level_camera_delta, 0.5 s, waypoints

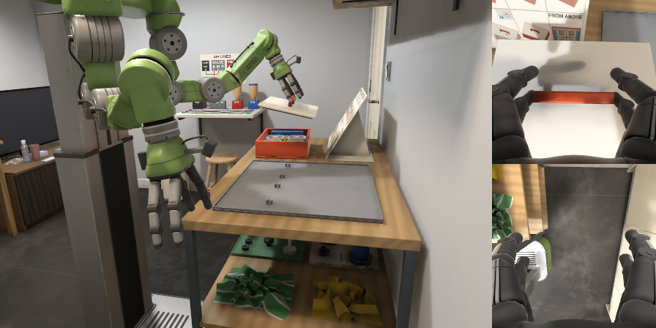R -118 272 588, 17 98 -4, -21 0 -98, 126, tips 18 -74 147, 18 74 147, -18 74 147, -18 -74 147. L 202 151 1487, 47 87 -11, -23 0 -97, 91, tips 19 54 147, 18 -53 147, -18 -60 146, -18 60 146. Base. Camera 412, -1 28 96, 100 3 0

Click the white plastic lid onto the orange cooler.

R500500501 L479528621496498478501t500500500i500500500m500546496r500454496 B500500500
